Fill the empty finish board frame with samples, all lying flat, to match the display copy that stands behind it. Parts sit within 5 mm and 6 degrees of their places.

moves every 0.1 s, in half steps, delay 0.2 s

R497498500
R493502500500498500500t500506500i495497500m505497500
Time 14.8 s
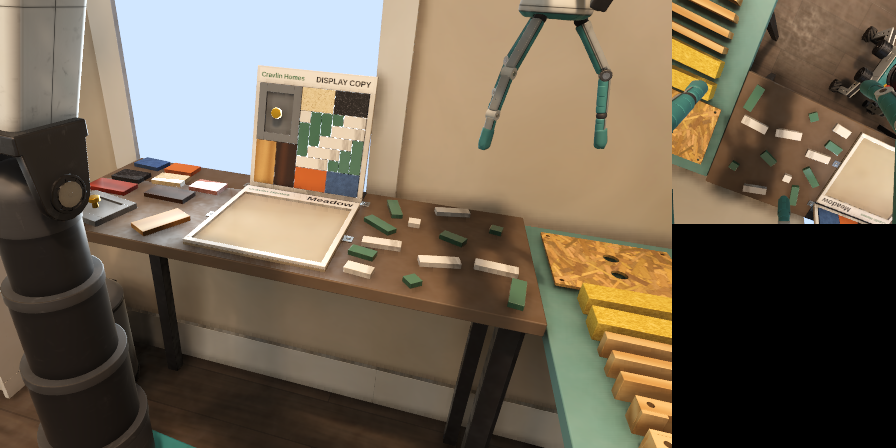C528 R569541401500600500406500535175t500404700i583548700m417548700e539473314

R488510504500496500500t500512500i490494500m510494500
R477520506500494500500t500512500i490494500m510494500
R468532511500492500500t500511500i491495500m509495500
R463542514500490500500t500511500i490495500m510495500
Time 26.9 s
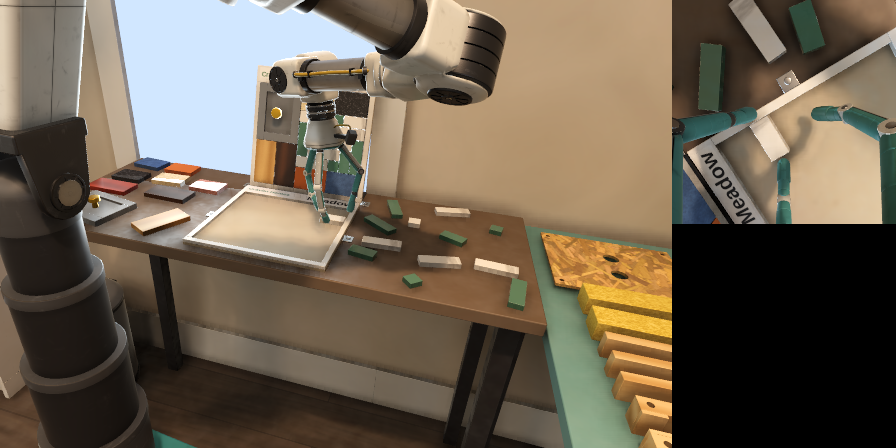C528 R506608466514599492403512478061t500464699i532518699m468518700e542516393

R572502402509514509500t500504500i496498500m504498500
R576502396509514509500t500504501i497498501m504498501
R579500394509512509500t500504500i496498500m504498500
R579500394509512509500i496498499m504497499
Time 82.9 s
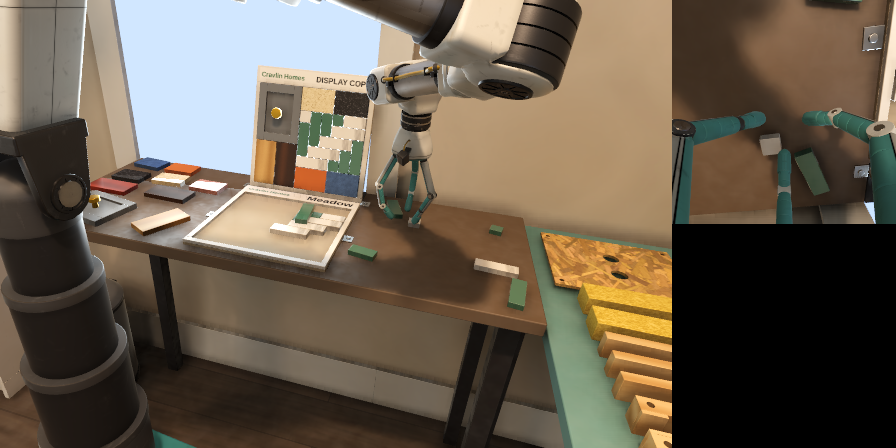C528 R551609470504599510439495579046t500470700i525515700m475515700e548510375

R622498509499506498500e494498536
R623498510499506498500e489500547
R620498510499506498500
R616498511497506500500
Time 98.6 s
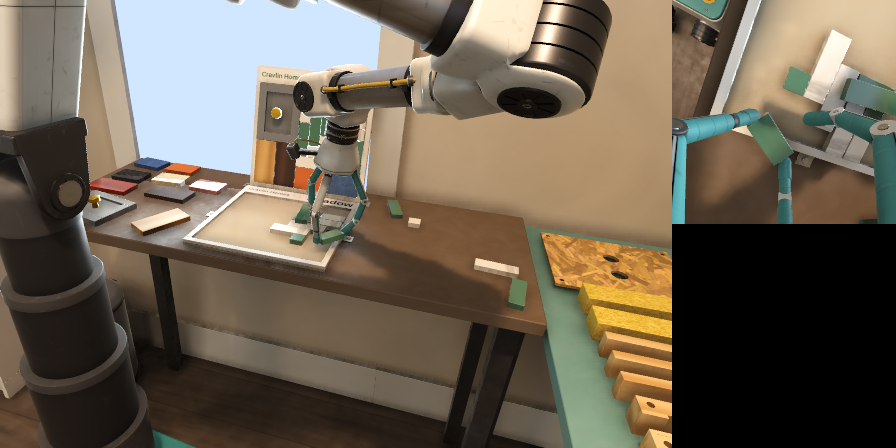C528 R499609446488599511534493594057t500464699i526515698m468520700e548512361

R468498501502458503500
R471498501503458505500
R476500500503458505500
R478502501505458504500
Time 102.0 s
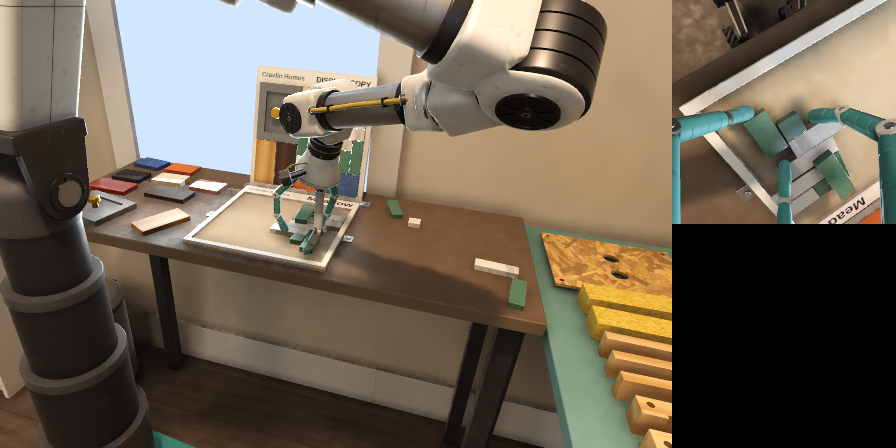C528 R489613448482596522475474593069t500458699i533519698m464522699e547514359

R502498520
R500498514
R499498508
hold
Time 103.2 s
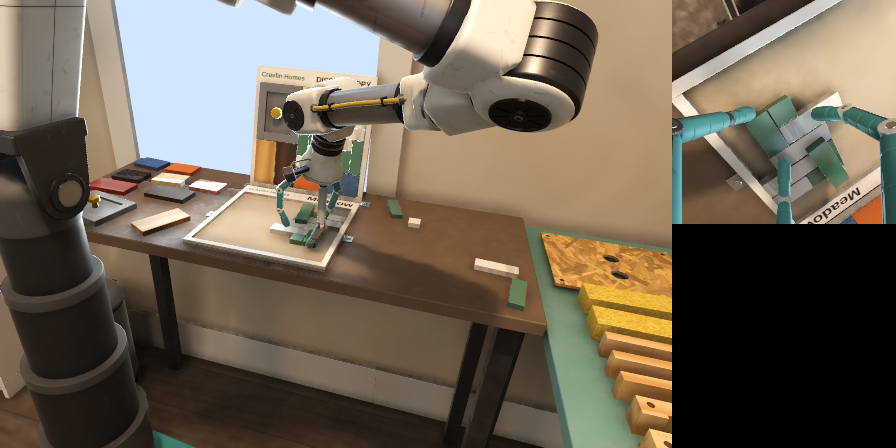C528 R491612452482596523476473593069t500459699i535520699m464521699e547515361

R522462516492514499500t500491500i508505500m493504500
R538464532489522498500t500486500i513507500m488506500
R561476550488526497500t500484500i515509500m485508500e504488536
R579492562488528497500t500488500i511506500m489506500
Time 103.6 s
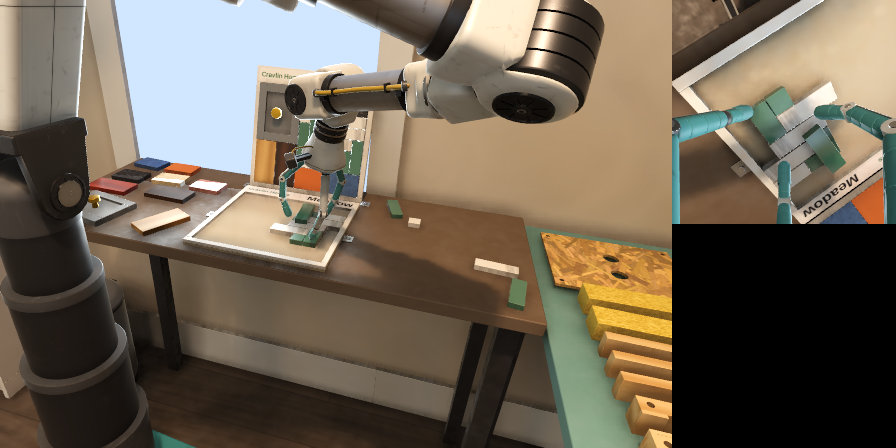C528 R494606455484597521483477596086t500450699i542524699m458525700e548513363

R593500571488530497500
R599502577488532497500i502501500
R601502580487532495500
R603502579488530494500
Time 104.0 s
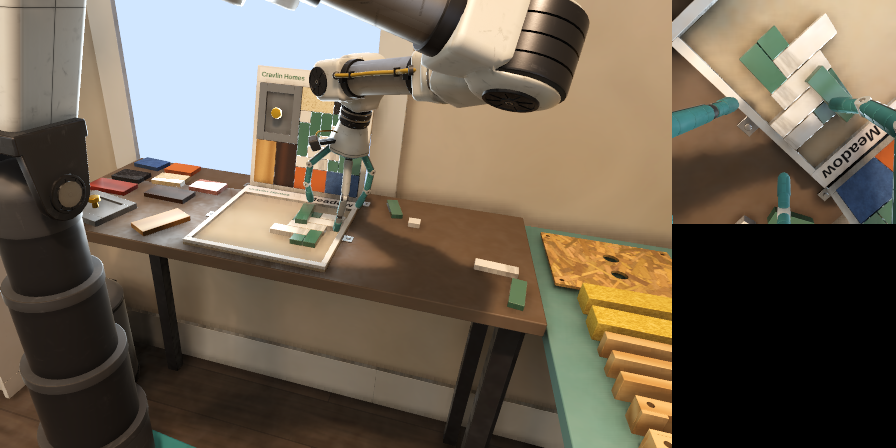C528 R511606467489598515501485599110t500438699i553530699m447530700e547513372

R600502578488530494500
R601500575490532493500
R598500575490532493500e475504582
R590502571491532491500e471502587
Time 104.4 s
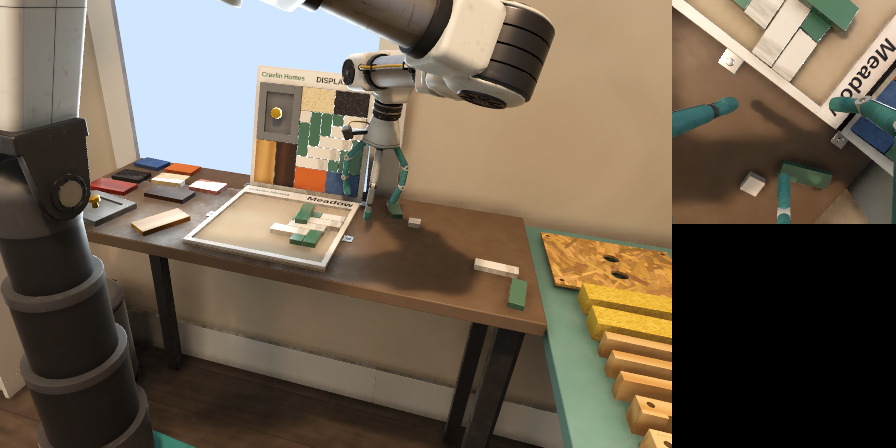C528 R530607481494599509520493598110t500438699i553530699m447531700e544515385

R578508560490530490500
R562518549492530489500
R544518535493526490500
R526514523494522492500
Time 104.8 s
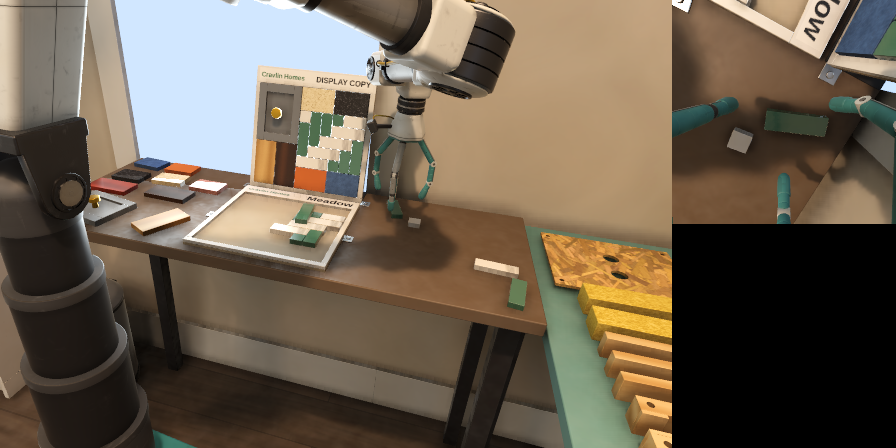C528 R546609493500600503538498592110t500438699i553531699m447531700e538516401

R513504511
R502500503499506496500
hold
hold
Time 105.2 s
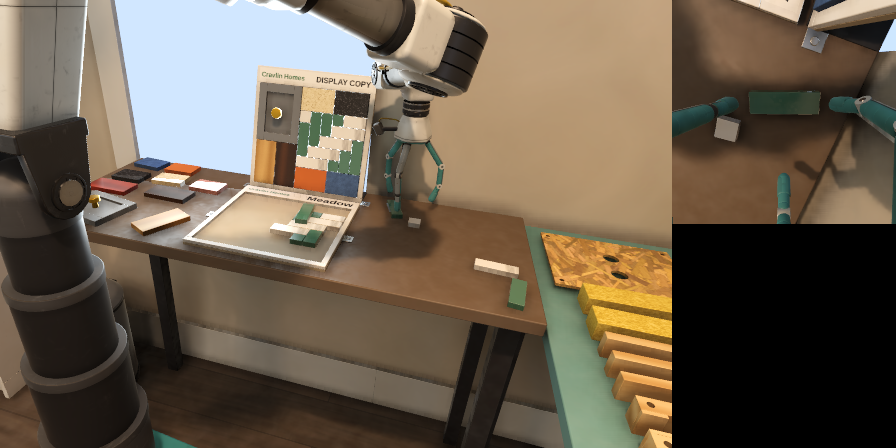C528 R550611496503600500547499588110t500438699i553530699m447531700e535517406

hold
R499510498
R499522498
R499528498
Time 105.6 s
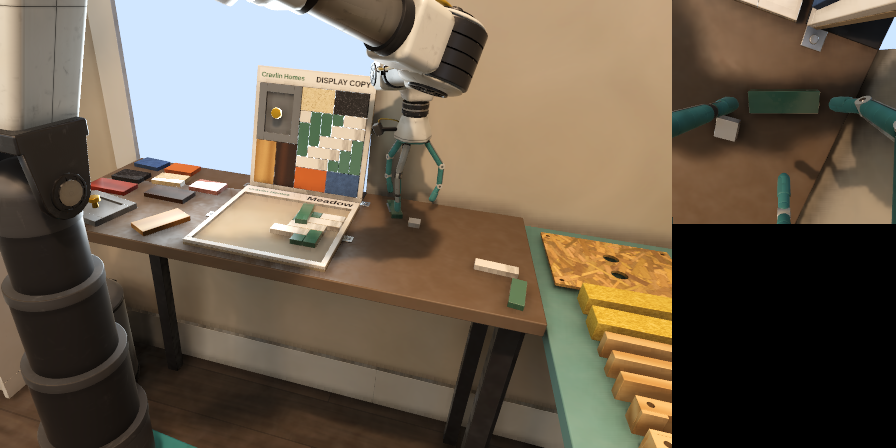C528 R550612496504600500547498588110t500438699i553530699m447531700e535518406

R497524500
R496516498
R496510498
R499504498
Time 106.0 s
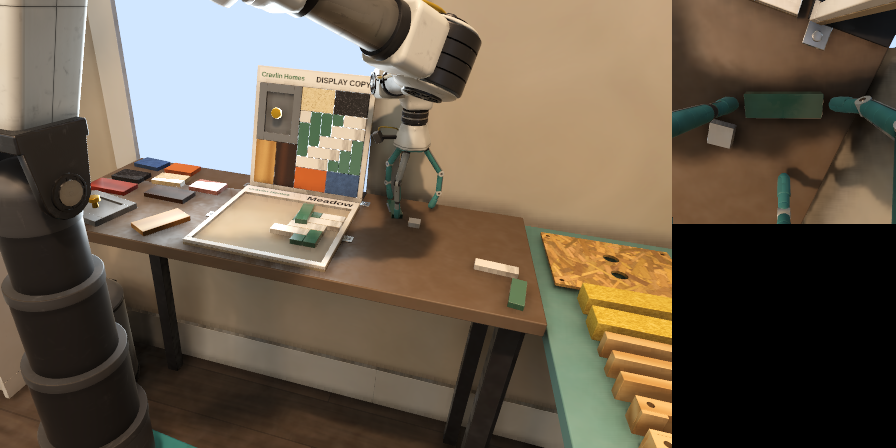C528 R550617496504600500547498588110t500438699i553530699m447531700e533520407

hold
hold
Rt500503500i497499500m502499500
Rt500509500i492496500m507496500
Rt500512500i490494500m510494500
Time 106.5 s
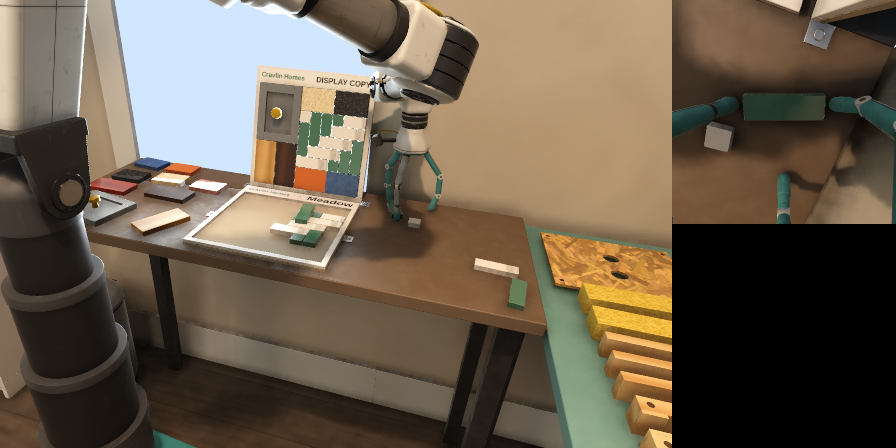C528 R551618496504600500547498588109t500439699i553530699m447530700e533520407

Rt500503500i496498500m504498500
Rt500504500i495496500m505497500
Rt500505500i493495500m505498500
hold
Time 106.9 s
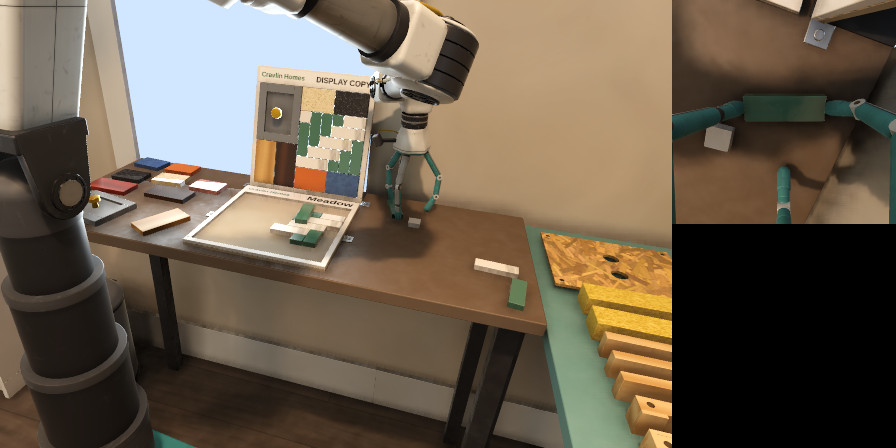C528 R551618496504600500547498588094t500446699i546528699m455526700e533520407

R496488498t500506500i494495500
R496480498i495494500m501499500
R495470496501502502500i496493500
R490464490
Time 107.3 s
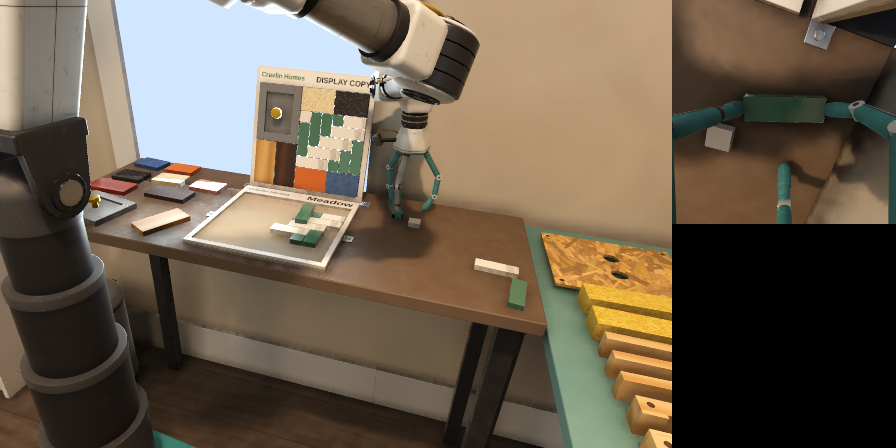C528 R550616496504600500547498588089t500448700i545528700m460524700e534520407

R479464478500506500500
R466470463500510500500
R450482445500512500500e529492447
R439490428500512500500
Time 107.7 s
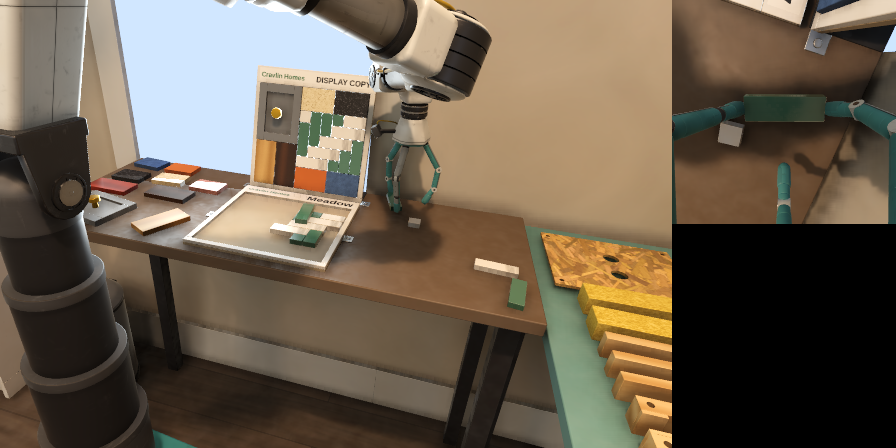C528 R547611492503600500550498586089t500448700i546528700m460523700e537518402

R429496418500512500500
R423498413498512501500
R421498414498512501500
R420498412498512501500
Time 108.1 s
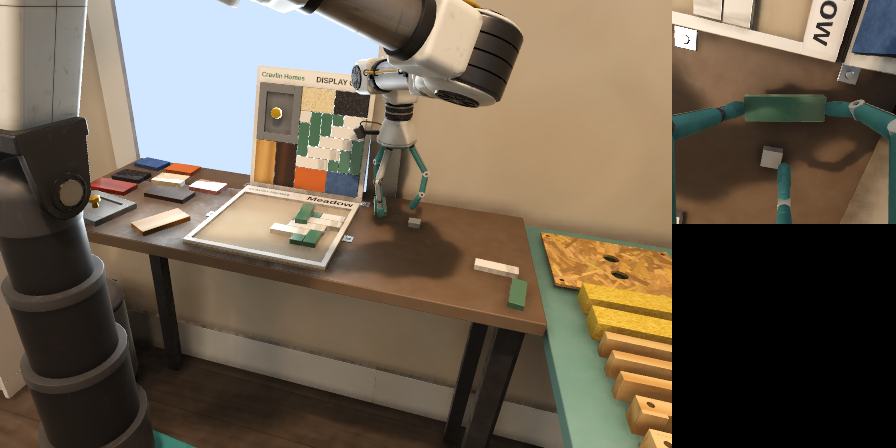C528 R536610479504600500557497582089t500448700i546528700m460523700e542517389

R422498411498512501500e517492438
R422496411500512503500e514492441
R425496416500512503500e512490447
R430498420498512501500
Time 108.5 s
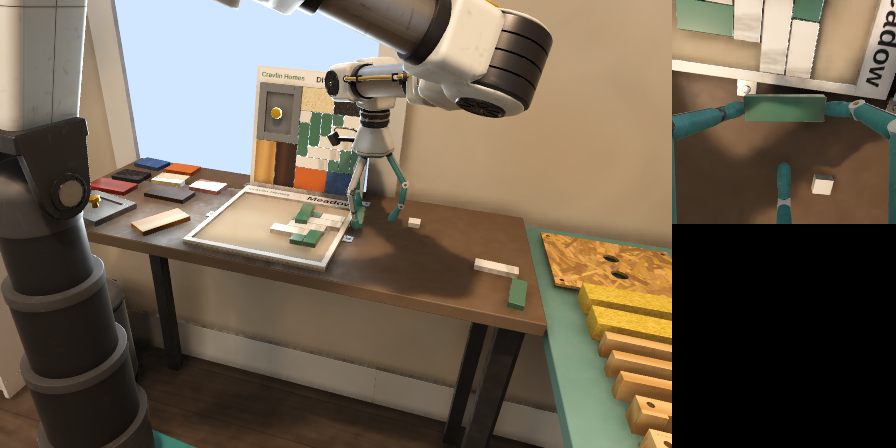C528 R522610463504600500563498578089t500448700i546528700m460523700e546517377

R438498431498512501500
R449500443498512501500
R464502460500512500500
R474504474500508500500
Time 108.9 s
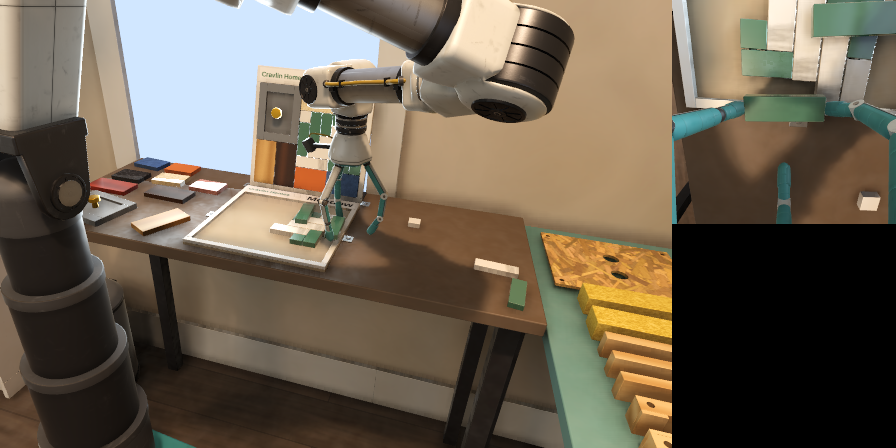C528 R511610450503600500569498573089t500448700i546528700m460523700e547516370

R486504488
R494500495498502501500
hold
hold
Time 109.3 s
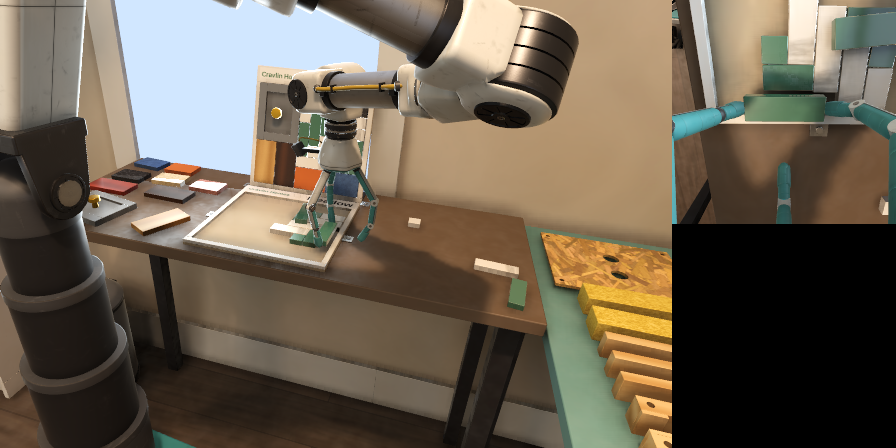C528 R508611446503600499571498570089t500448700i546528700m460523700e546517369

hold
R500500497
R502502496
R502504496
R499506498
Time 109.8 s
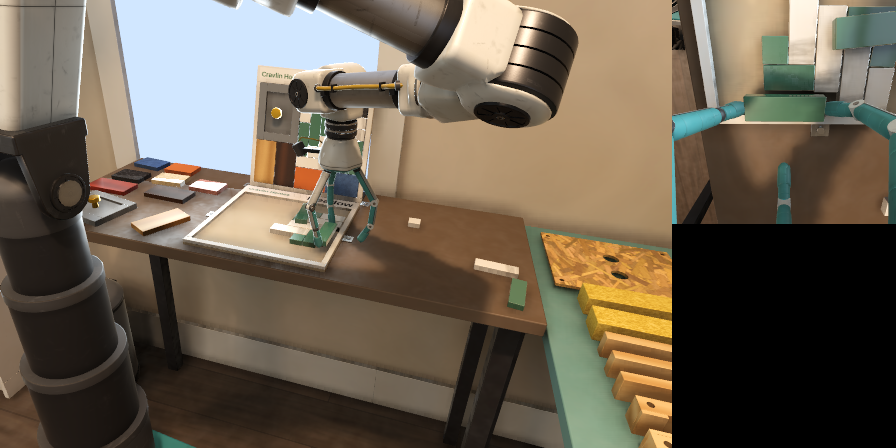C528 R508611446503600499572499570089t500448700i546528700m460523700e546517368

R499508498502500499500
R496508498
R494506499
R493502500
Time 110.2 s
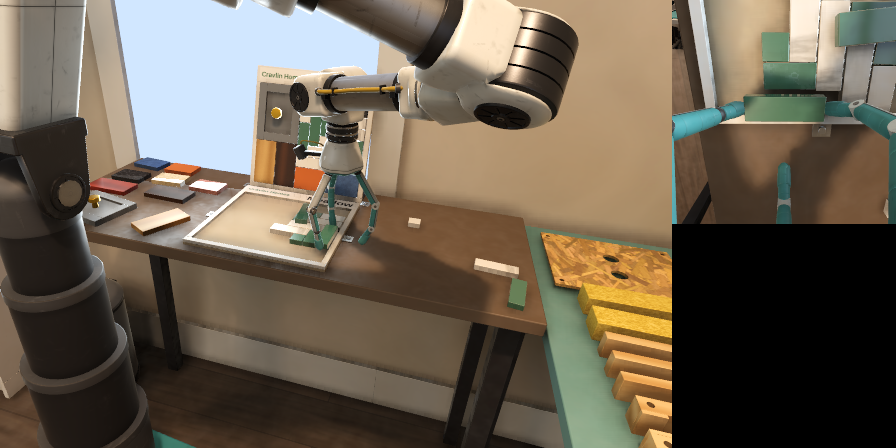C528 R508613446503600499572498570089t500448700i546528700m460523700e546517368

R493504500
R497506500
R499510498
R499510498t500503500i497494500
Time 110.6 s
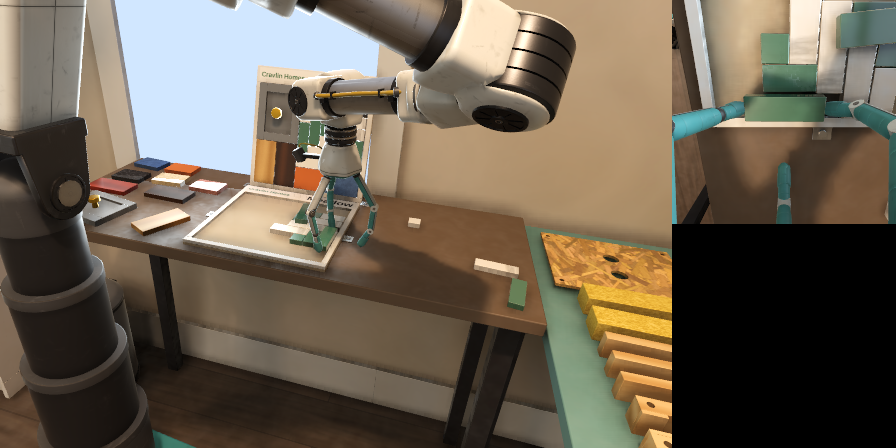C528 R508614446503600499572498570089t500448700i546528700m460523700e546518368

Rt500501500i499498500
Rt500499500i500501500
Rt500499500i501501500m499501500
Rt500498500i502501500m498501500
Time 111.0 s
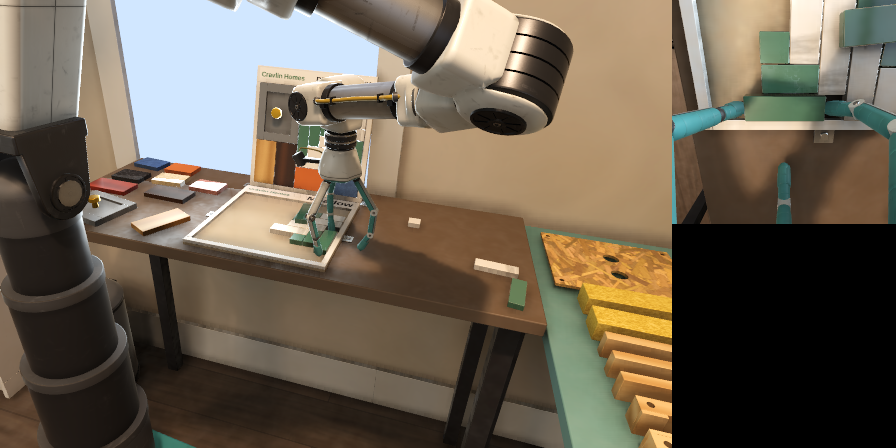C528 R508616446503600499572498570090t500447700i546528700m460523700e546519368

Rt500497500i502501500m497502500
Rt500495500i504502500m494503500
Rt500498500i503501500m492504500
Ri501499500
hold
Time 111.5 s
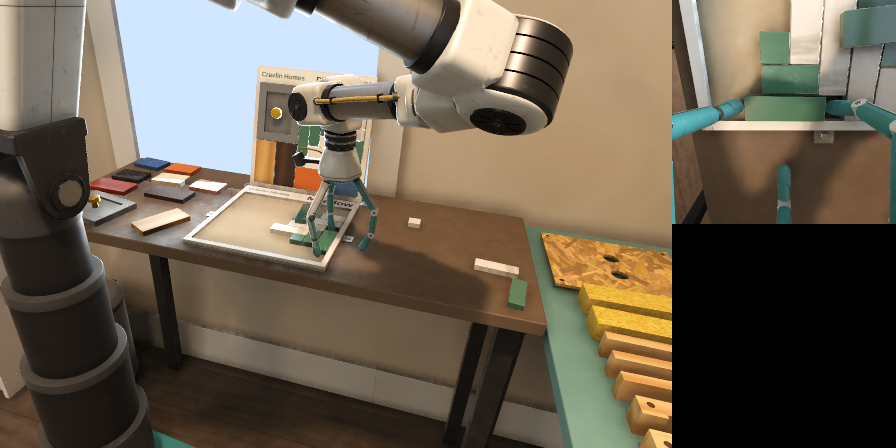C528 R508616446503600499572498570099t500442700i550530700m455526700e546519368

R497496500502500499500m499501500
R499490498514500495500
R500482497524500493500
R501484502523500494500
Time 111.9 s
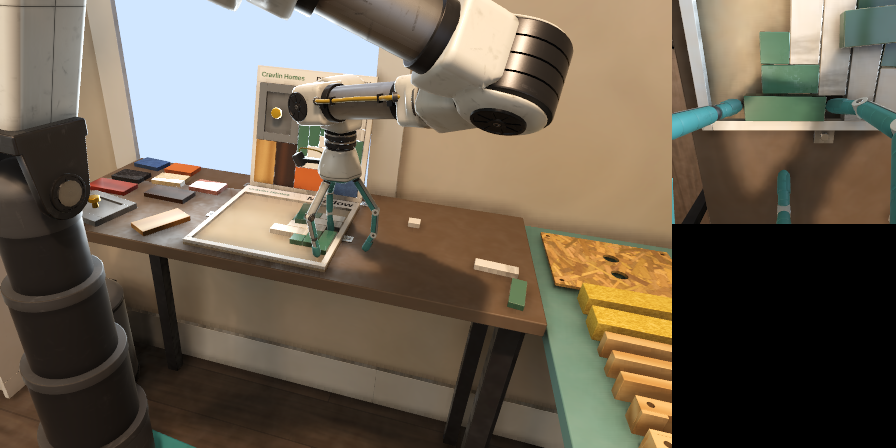C528 R508616446504600500572497570102t500443700i550529700m451528700e546518367

R503490510
R504496519
R504500522
R503498518
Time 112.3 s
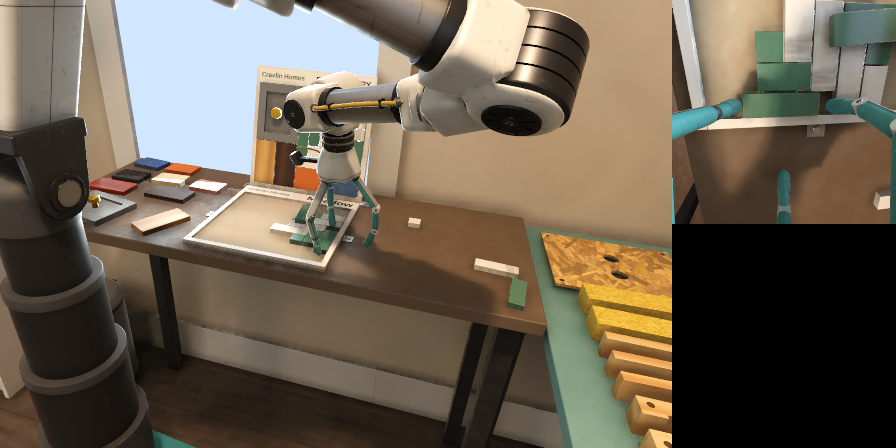C528 R509614448507599511571487569102t500443700i550529700m451529700e546517364

R501498512
R500498507
hold
hold
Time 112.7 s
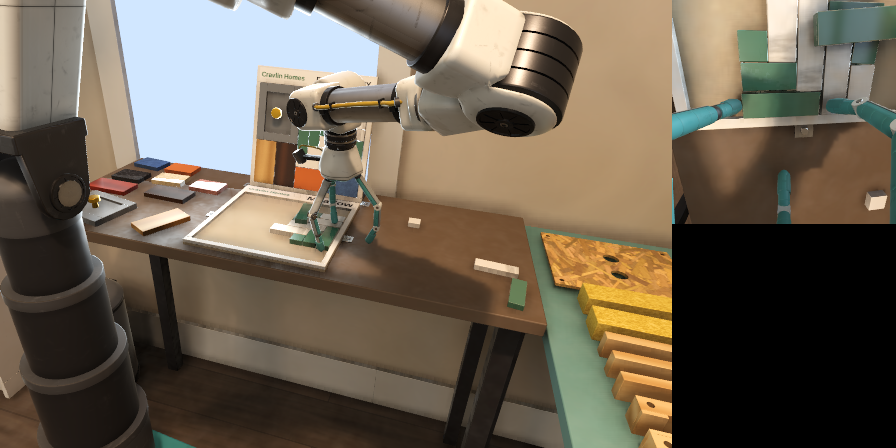C528 R510614451507599511571487569102t500443700i550529700m451529700e546518365

hold
R496490498
R497482495
R500470497500502500500
R506464501500504500500t500503500i498499500m502499500
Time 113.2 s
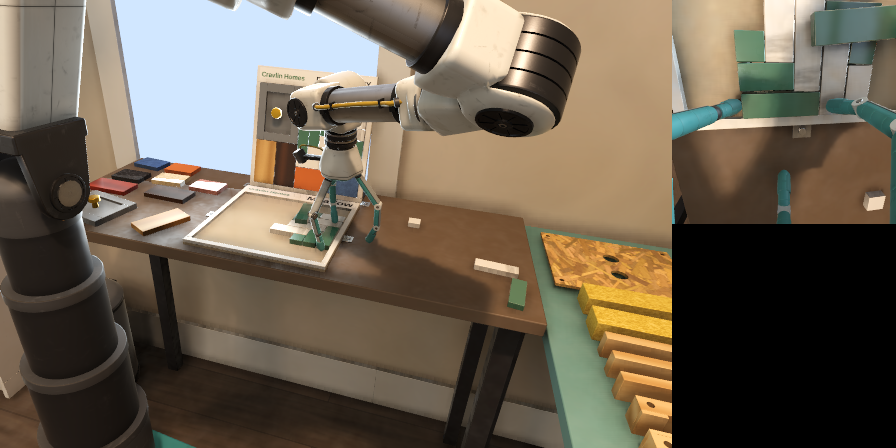C528 R510613451507599512571487569102t500443700i550529700m451529700e546518365

R515464511501510502500t500508500i493496500m507496500
R530470521500514503500t500512500i490494500m510494500
R547482531500518503500t500512500i490494500m510494500e507480507
R561490540501520504500t500512500i490494500m510494500
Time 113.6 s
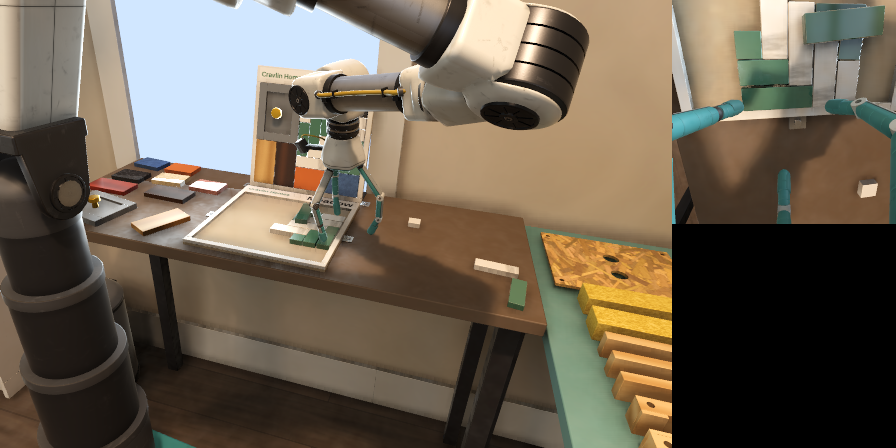C528 R512608452506599512574487566092t500448700i546527700m455526700e547515365

R570498546501520504500t500512500i490494500m510494500
R573498551501520504500t500512500i489494500m511494500
R576498551500520503500t500502499i497498499m503499499
R576498551500520503500t500505499i494496499m506496499
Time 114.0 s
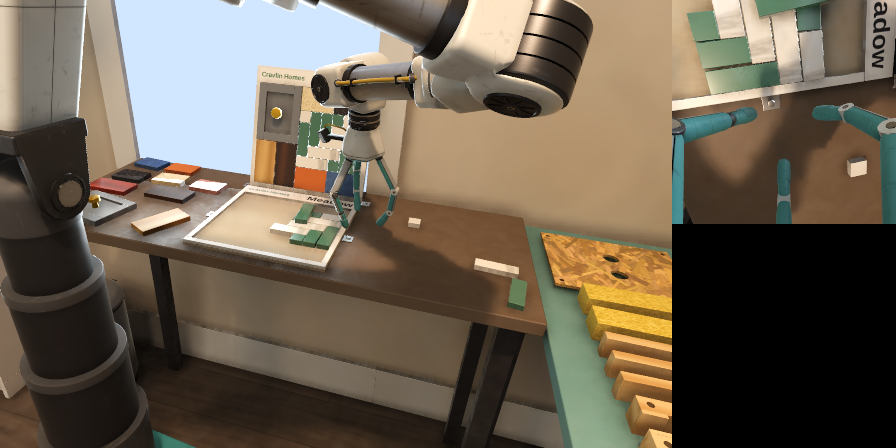C528 R523606460505599511582490557061t500464700i533519700m468519700e548513368

R576498551500520503500t500503500i496498500m503498500
R576498551500522503500t500504500i495497500m505497500
R572502549501522502500t500500501i499500500m500500501
R567506545501520502500m500500501
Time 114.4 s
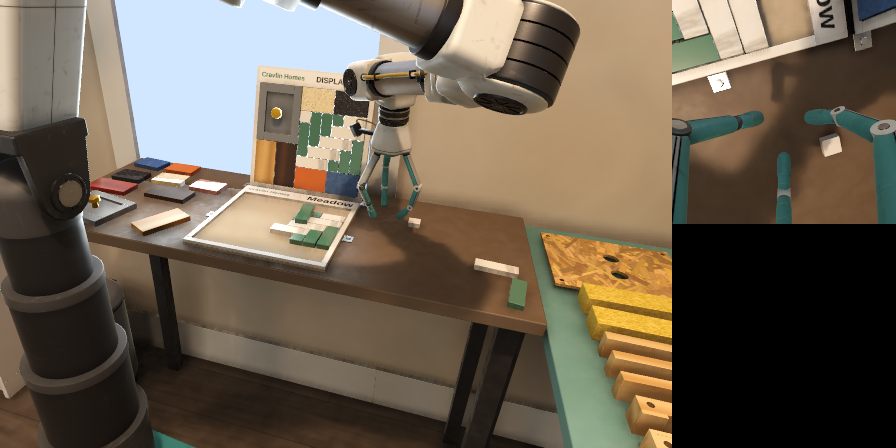C528 R537607469504599510589492546047t500471699i526515699m474515699e547515375

R557514538501520502500i501500500
R548516532501520502500
R534516523501518502500m500500499
R520510515501514502500
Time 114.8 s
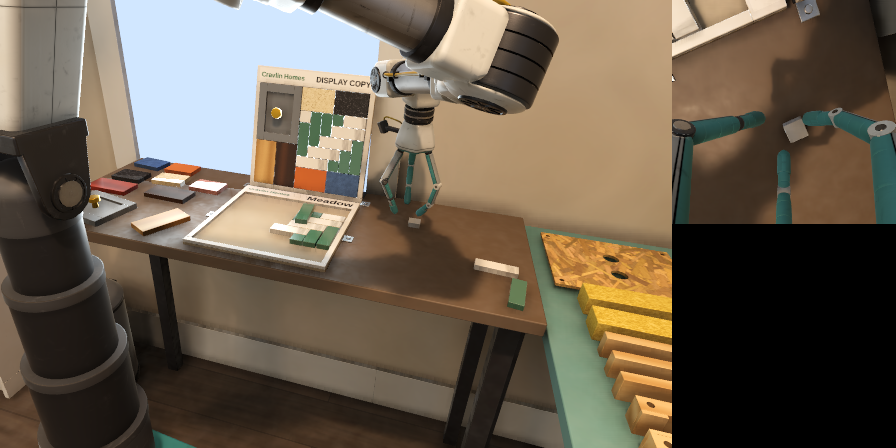C528 R550609477503600509594494533047t500470700i526515699m474515700e545517382

R509504506
R501500502500504500500
hold
hold
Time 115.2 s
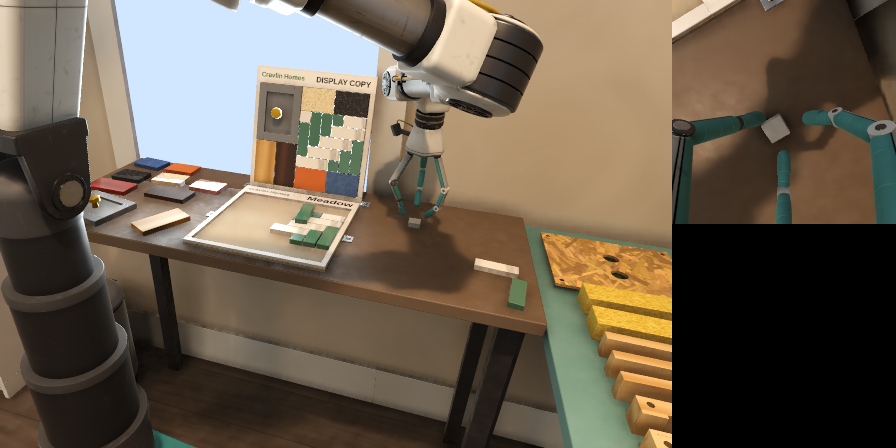C528 R554611480502600509596496526047t500470700i526515699m474515699e544518384

R499496498
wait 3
R499494498
hold
hold
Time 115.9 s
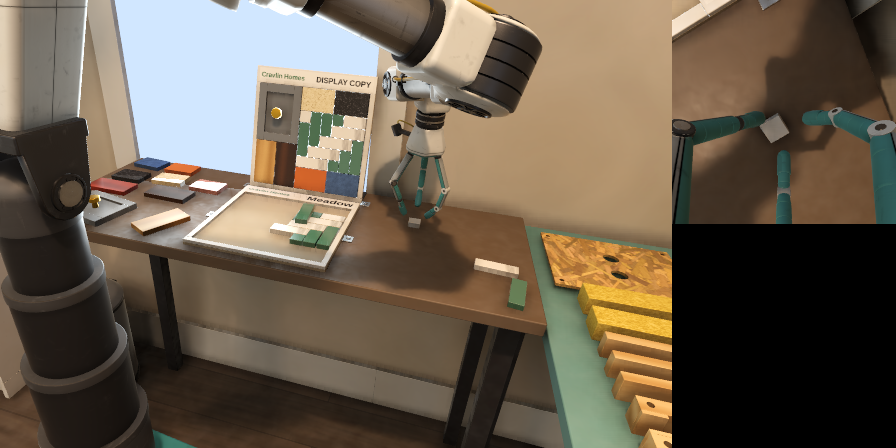C528 R554611480502600509597495526047t500470700i526515699m474515699e544518384

hold
R497510500e498500504
R497522500500498500500
R496528498
R498524497
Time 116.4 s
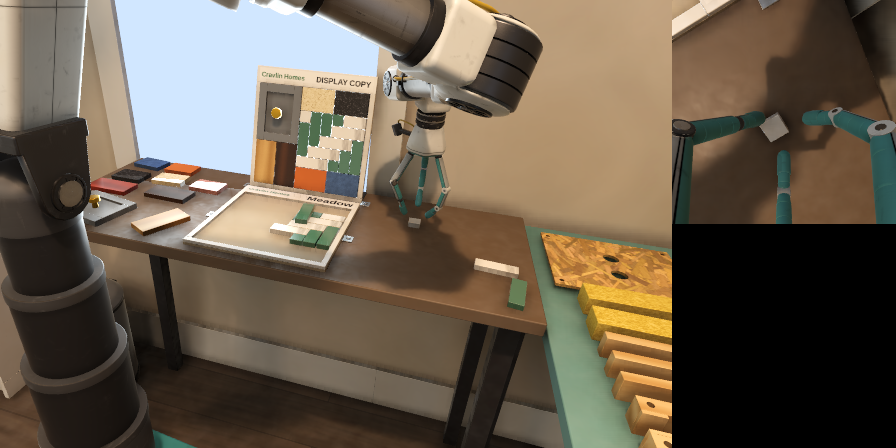C528 R554612480502600509597496526047t500470700i526515699m474515699e543518385

R498516497
R497510500
R497506500
hold
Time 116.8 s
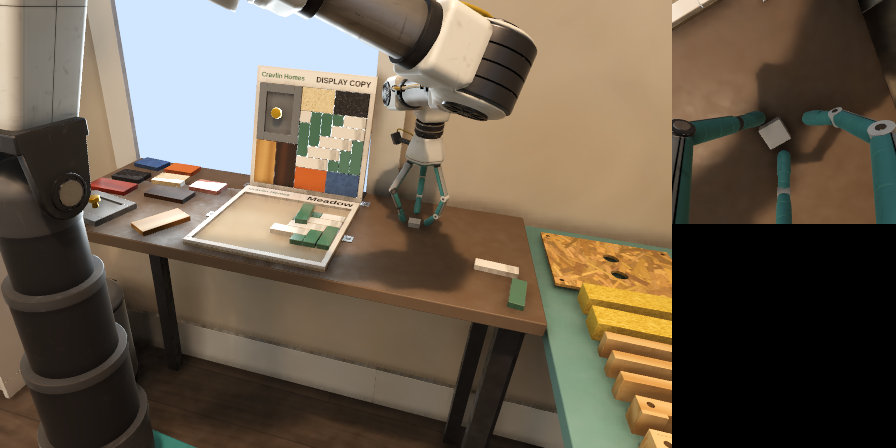C528 R554617480502600509596496526047t500470700i526515699m474515699e543520385

hold
Rt500504499i498499500m502499500
Rt500509499i493496500m507496500
Rt500512500i490495500m510494500
Rt500505500i495497500m505497500
